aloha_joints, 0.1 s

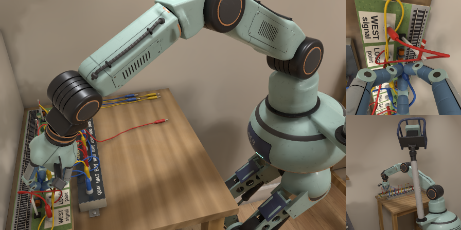R joints -20 44 61 -29 48 61, 685 170 94, 42 -17 -89, 80 -38 45, 6, tips 0 -10 145, 9 4 146, -12 6 145. Torso joints 193. Base. Camera 557 744 612, -24 -80 -55, -96 29 0
[-0.347, 0.764, 1.069, -0.507, 0.831, 1.059, 0.04, 0.000, -0.010, 0.145, 0.009, 0.004, 0.146, -0.012, 0.006, 0.145, 0.193, 0.000, 0.000, 0.000]

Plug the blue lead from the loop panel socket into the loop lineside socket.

[-0.346, 0.758, 1.080, -0.501, 0.826, 1.058, 0.00, 0.000, -0.002, 0.141, -0.004, -0.002, 0.138, 0.001, 0.000, 0.138, 0.193, 0.000, 0.000, 0.000]
